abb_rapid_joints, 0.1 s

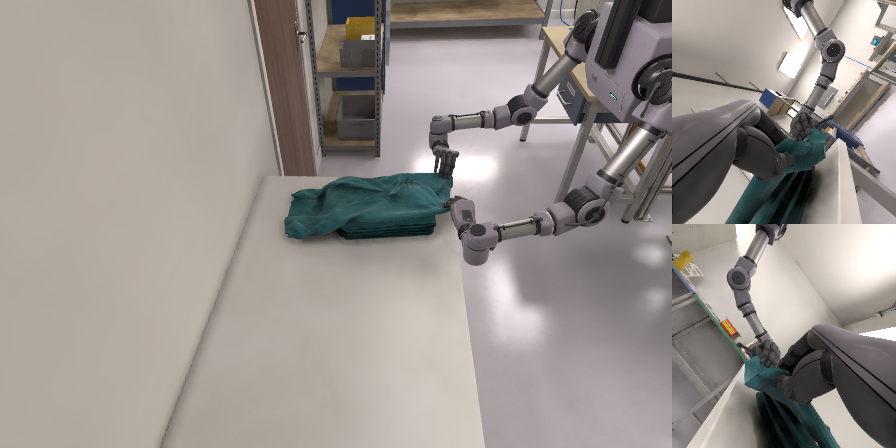R joints 20 11 64 105 -91 -113, 494 -91 877, 24 83 -51, -19 55 81, 0, tips 15 43 122, 21 56 125, 5 56 125, -11 50 122, -29 51 109. L joints 22 10 61 104 -91 -114, 502 89 877, 24 -83 -51, 19 55 -81, 0, tips 15 -40 123, 21 -55 126, 5 -54 126, -11 -49 122, -28 -49 109. Torso joints 504. Base. Camera 867 1223 1868, 3 -74 -67, -100 2 -6
T_ROB_R: MoveAbsJ [20.2,10.6,63.7,104.6,-90.8,-112.8], vmax, fine, tool0;
T_ROB_R: g_MoveTo 0.0;
T_ROB_R: Set_thumb [15.0,42.6,122.1];
T_ROB_R: Set_index [21.2,56.0,125.4];
T_ROB_R: Set_middle [5.0,55.9,125.4];
T_ROB_R: Set_ring [-11.0,49.8,122.1];
T_ROB_R: Set_little [-28.8,50.5,109.4];
T_ROB_L: MoveAbsJ [21.8,10.1,61.1,104.2,-90.8,-113.8], vmax, fine, tool0;
T_ROB_L: g_MoveTo 0.0;
T_ROB_L: Set_thumb [15.2,-39.8,123.3];
T_ROB_L: Set_index [21.1,-54.5,125.5];
T_ROB_L: Set_middle [5.0,-53.9,125.7];
T_ROB_L: Set_ring [-10.9,-49.0,122.2];
T_ROB_L: Set_little [-28.4,-48.7,109.3];
Set_torso [504.0];
Set_base [0.0,0.0,0.0];

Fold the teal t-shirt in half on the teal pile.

T_ROB_R: MoveAbsJ [16.6,11.4,72.1,105.2,-88.4,-103.8], vmax, fine, tool0;
T_ROB_R: Set_thumb [21.2,79.5,99.1];
T_ROB_R: Set_index [19.2,31.2,113.1];
T_ROB_R: Set_middle [5.0,42.2,118.8];
T_ROB_R: Set_ring [-11.1,49.0,121.1];
T_ROB_R: Set_little [-29.0,50.4,109.4];
T_ROB_L: MoveAbsJ [17.7,11.1,70.8,104.4,-88.3,-104.2], vmax, fine, tool0;
T_ROB_L: Set_thumb [21.3,-80.8,98.2];
T_ROB_L: Set_index [19.1,-29.0,112.4];
T_ROB_L: Set_middle [5.0,-40.2,118.6];
T_ROB_L: Set_ring [-11.1,-46.8,121.2];
T_ROB_L: Set_little [-28.6,-48.6,109.3];
Set_base [0.2,0.0,0.0];
